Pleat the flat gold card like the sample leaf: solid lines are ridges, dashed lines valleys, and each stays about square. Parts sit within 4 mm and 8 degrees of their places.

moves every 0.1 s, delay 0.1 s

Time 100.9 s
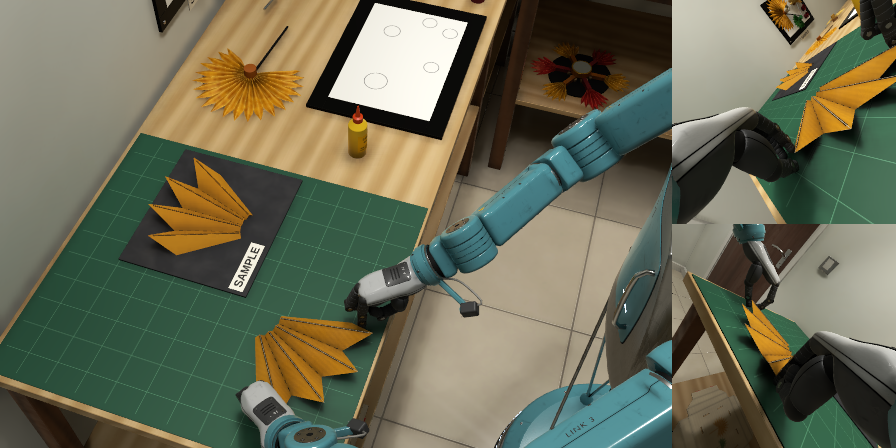C553 R508797423468595494407468482000t521544580i517548624m506543574e599755480 L471796381483597520562526426009t515465625i524441625m506441625e539714317

R498500498i500499500
hold
R502500502i500501500 L498499499
R504500504 L496499496
R506499506 L494499494
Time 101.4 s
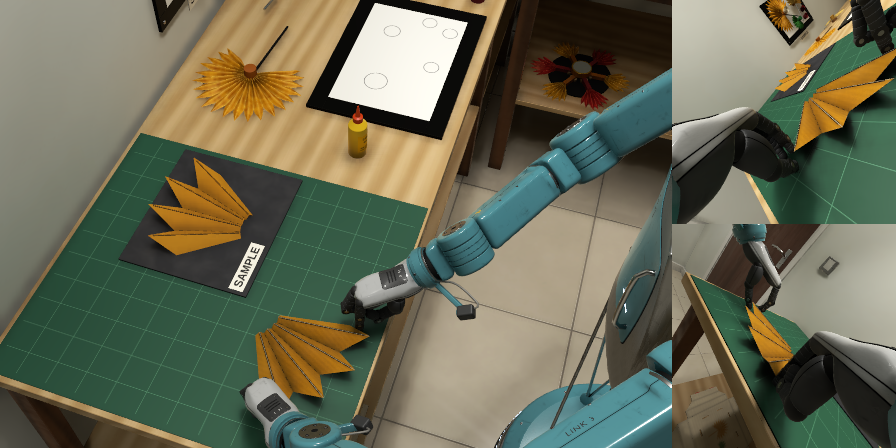C553 R508796422468595494407467482000t521544580i517547624m506543574e600755481 L472795381483597520562526426009t515465625i524441625m506441625e539714317

R506497507 L494498493e504506497
R506491506 L494491493
R507484506 L494484493500500500500t500502500i500498500m501497500
R509473504500500502500 L497472493502500501500t500508500i500492500m501492500
R512464504499500504500e505498515 L502465492504500503500t500511500i500490500m500489500
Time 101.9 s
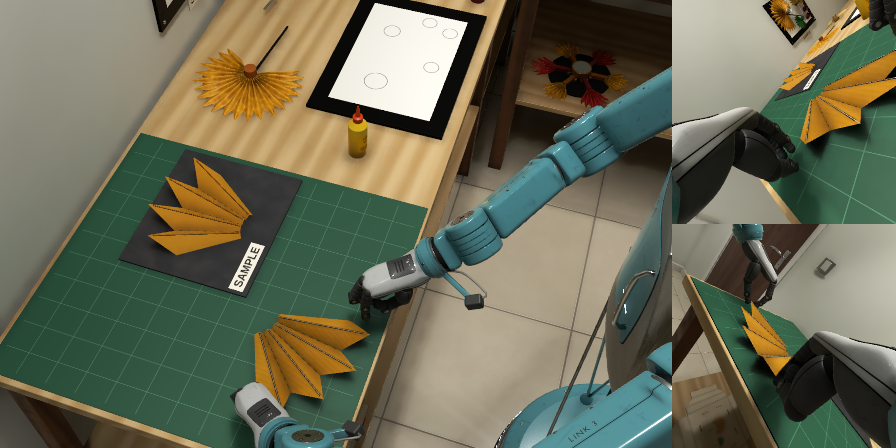C553 R511791426468594494407467483000t521544580i517548624m506543574e602755486 L469791378483597520562526426012t515466625i524440625m506440625e540712314

R519460502498500508500e512502516 L508461489507500506500m500492500
R526461501498500512500e520506515 L513462487510501507500
R531467499498501514500e527510511 L517468485511500508500
R531473497498501514500 L519474485511500509500
R525482497498500511500 L516482488508500507500
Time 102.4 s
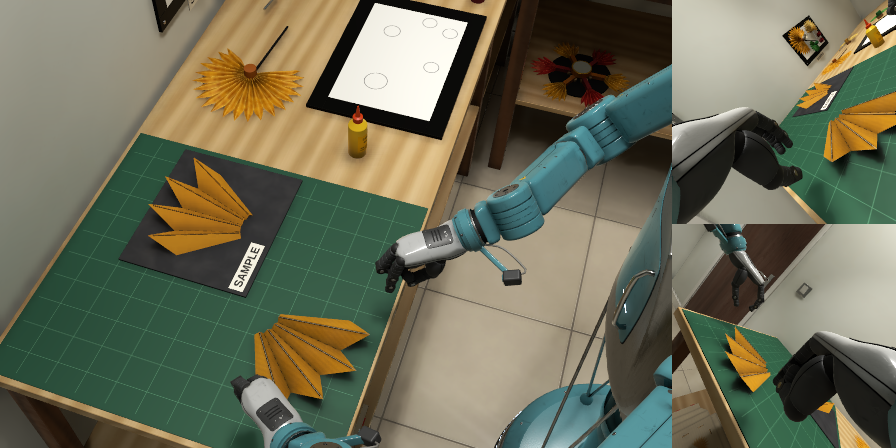C553 R523772426451587491415450484000t521544580i517548624m506543574e612758492 L474772372472590534558544431031t515476625i524431625m507430625e554711298

R516489498499500507500 L511489492505500505500
R507496500499500503500 L505495497
hold
L499500500501500500500
R500500499
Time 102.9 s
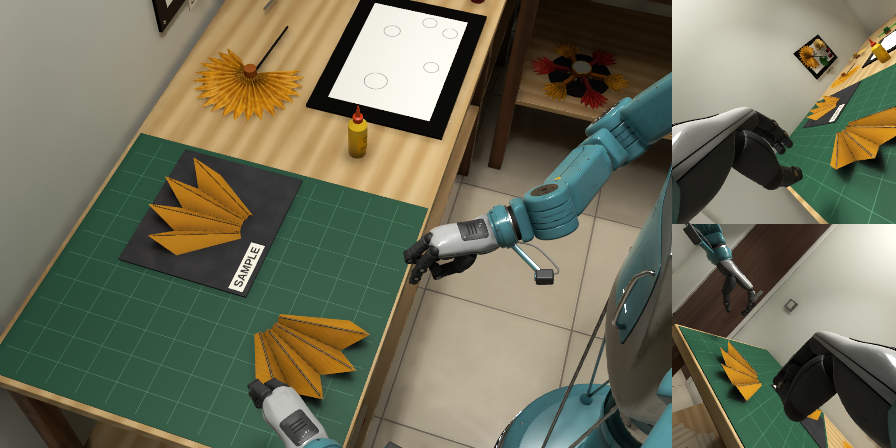C553 R528768426443582489420442485000t521544580i517548624m506543574e617760493 L478768370467586539555551434031t515476625i524431625m507430625e559713294

hold
hold
L500500500
hold
hold
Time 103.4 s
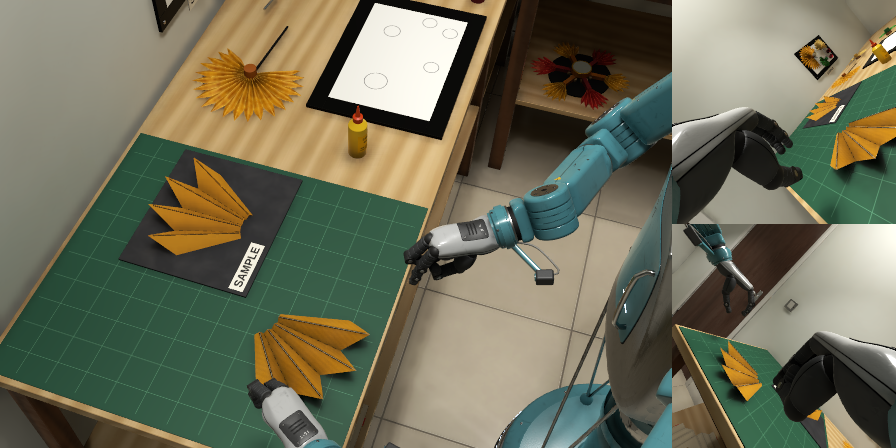C553 R528768425444582489419443485000t521544580i517548624m506543574e617760493 L478768370467586540555552434031t515476625i524431625m507430625e559714295

hold
hold
hold
hold
hold
